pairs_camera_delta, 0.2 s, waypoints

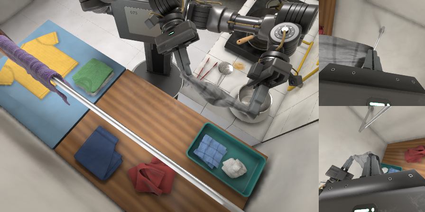R 73 -94 523, 27 96 -6, -82 26 52, 2. L 239 7 485, -46 88 -15, 3 -16 -99, 2. Base. Camera 1751, -1 -38 -93

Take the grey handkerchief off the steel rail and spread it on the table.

R: position x=+0 y=+1 z=+1 rotation rx=+0.1 ry=+0.0 rz=+0.0 grip=-2 | L: position x=-1 y=+2 z=+0 rotation rx=+0.3 ry=+0.2 rz=+0.0 grip=-1 | base forward=+0 left=+0 turn_left=+0.0
